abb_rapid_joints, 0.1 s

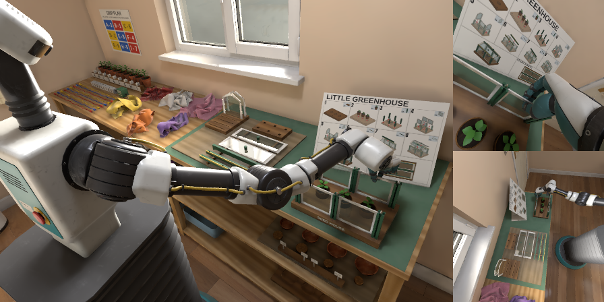R joints 50 36 41 37 -51 -19, 607 -596 886, 13 -3 -99, 97 -21 13, 0, tips 15 39 124, 23 52 125, 6 53 125, -10 43 56, -22 42 51. Torso joints 354. Base. Camera -212 -610 1555, 66 48 -58, 51 -85 -13
MoveAbsJ [49.5,36.4,41.0,36.7,-51.3,-19.0], vmax, fine, tool0;
g_MoveTo 0.0;
Set_thumb [14.6,38.6,123.9];
Set_index [23.1,51.8,125.0];
Set_middle [5.7,52.5,124.8];
Set_ring [-10.1,42.6,56.2];
Set_little [-21.8,41.6,51.2];
Set_torso [353.5];
Set_base [0.0,0.0,0.0];

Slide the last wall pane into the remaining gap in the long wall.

MoveAbsJ [48.7,36.6,42.2,36.8,-51.6,-18.4], vmax, fine, tool0;
Set_thumb [17.0,52.3,118.7];
Set_index [21.9,46.5,122.9];
Set_middle [5.5,48.8,123.1];
Set_ring [-10.6,42.1,56.6];
Set_little [-21.2,41.2,51.6];
Set_base [-0.1,0.0,0.0];
